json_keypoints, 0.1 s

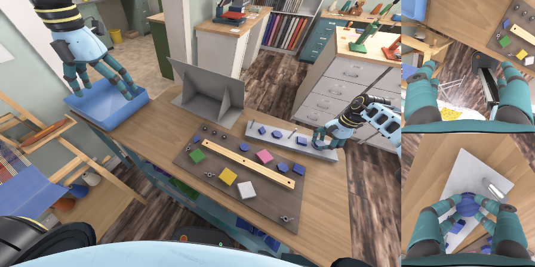R 548 -506 45, -2 5 -100, -96 -27 1, 20, tips 20 -18 129, 19 18 130, -19 19 130, -19 -21 130. L 415 283 362, 0 0 -100, 0 -100 0, 112, tips 19 66 131, 19 -66 131, -19 -66 131, -19 66 131. Base. Camera 130 7 574, 62 7 -78, 11 -99 0
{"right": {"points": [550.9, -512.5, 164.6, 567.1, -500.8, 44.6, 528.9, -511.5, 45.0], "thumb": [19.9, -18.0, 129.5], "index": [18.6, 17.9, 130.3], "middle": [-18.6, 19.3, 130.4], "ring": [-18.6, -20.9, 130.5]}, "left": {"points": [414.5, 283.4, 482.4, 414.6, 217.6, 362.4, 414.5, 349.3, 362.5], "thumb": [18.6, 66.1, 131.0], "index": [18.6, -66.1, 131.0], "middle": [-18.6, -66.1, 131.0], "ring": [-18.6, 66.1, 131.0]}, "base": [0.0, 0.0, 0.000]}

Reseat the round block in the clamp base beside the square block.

{"right": {"points": [550.1, -512.6, 159.2, 559.5, -503.0, 39.3, 535.2, -509.7, 39.5], "thumb": [19.4, -11.5, 127.5], "index": [19.1, 6.4, 125.8], "middle": [-18.1, 5.8, 125.4], "ring": [-18.1, -7.4, 126.0]}, "left": {"points": [413.9, 283.5, 482.5, 414.1, 217.6, 362.6, 414.0, 349.3, 362.5]}, "base": [0.1, 0.0, 0.000]}
